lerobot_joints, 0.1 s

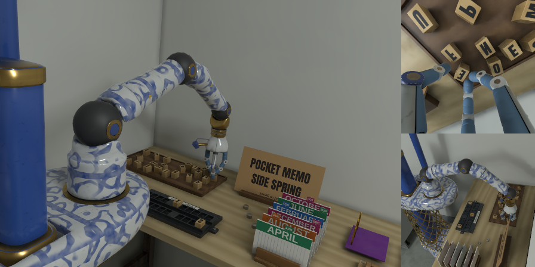R joints 1 65 -3 63 3 52 -27, 659 -25 43, 0 0 -100, 92 39 0, 26, tips 0 -43 146, 8 5 146, -8 5 146. Torso joints 590. Base. Camera -536 -602 611, 84 46 -30, 51 -86 10
{"j1.pos": 1.0, "j2.pos": 64.5, "j3.pos": -2.6, "j4.pos": 62.9, "j5.pos": 2.7, "j6.pos": 52.4, "j7.pos": -26.6, "grip.pos": 18, "thumb_x.pos": 0.0, "thumb_y.pos": -43.3, "thumb_z.pos": 146.4, "index_x.pos": 8.2, "index_y.pos": 5.4, "index_z.pos": 146.3, "middle_x.pos": -8.3, "middle_y.pos": 5.4, "middle_z.pos": 146.1, "t1.pos": 589.9, "forward.pos": 0.0, "left.pos": 0.0, "turn_left.pos": 0.0}

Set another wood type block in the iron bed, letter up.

{"j1.pos": 1.0, "j2.pos": 65.2, "j3.pos": -2.5, "j4.pos": 62.8, "j5.pos": 2.7, "j6.pos": 51.8, "j7.pos": -26.6, "grip.pos": 18, "thumb_x.pos": 0.0, "thumb_y.pos": -43.5, "thumb_z.pos": 146.4, "index_x.pos": 8.0, "index_y.pos": 5.5, "index_z.pos": 146.8, "middle_x.pos": -8.8, "middle_y.pos": 5.2, "middle_z.pos": 146.1, "t1.pos": 589.9, "forward.pos": -0.1, "left.pos": 0.1, "turn_left.pos": 0.0}
